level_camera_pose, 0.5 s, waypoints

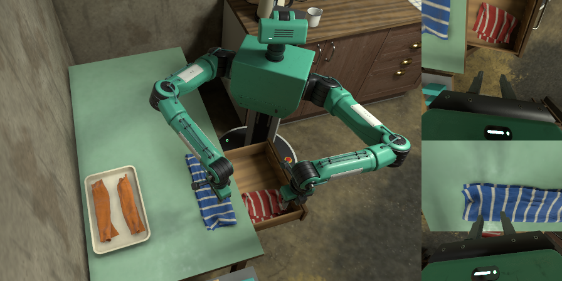R 51 1235 649, -2 100 4, -50 -5 86, 39. L 323 1168 589, -1 100 1, 95 0 31, 39. Base. Camera 2139, 2 80 60, 100 -2 0
R513809412498600504450495586039 L581792397499600501595500531039 B500500500

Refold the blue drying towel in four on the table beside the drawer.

R519819397498600505469495595042
